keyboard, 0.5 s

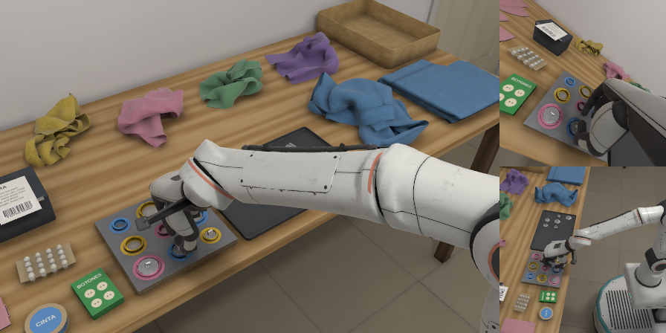R -129 716 615, 1 100 -1, -52 1 85, 3, tips 24 49 154, 25 84 157, 9 63 99, -14 60 90, -31 55 83. Camera 1529, 1 65 76, 100 -2 0

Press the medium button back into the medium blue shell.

> d1 f25 s4 x1 thumb 0 1 0 middle 0 0 3 ring 0 -1 2 little 0 0 1
